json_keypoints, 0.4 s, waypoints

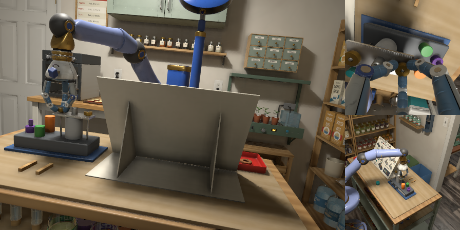R 630 -11 155, -1 0 -100, 14 -99 0, 20, tips 0 -17 146, 15 8 146, -17 10 146. Base. Camera 1144 658 313, -87 -45 -18, -47 88 11
{"arm": {"points": [630.6, -10.4, 275.2, 627.1, 9.1, 155.2, 632.6, -30.8, 155.3], "thumb": [0.0, -17.3, 145.9], "index": [14.8, 8.3, 145.6], "middle": [-17.4, 10.1, 146.4]}, "base": [0.0, 0.0, 0.000]}

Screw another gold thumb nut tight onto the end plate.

{"arm": {"points": [629.3, -13.6, 274.8, 637.6, -4.7, 154.7, 619.7, -22.5, 154.9], "thumb": [0.0, -10.5, 142.9], "index": [4.1, 9.3, 141.8], "middle": [-6.5, 0.1, 139.4]}}
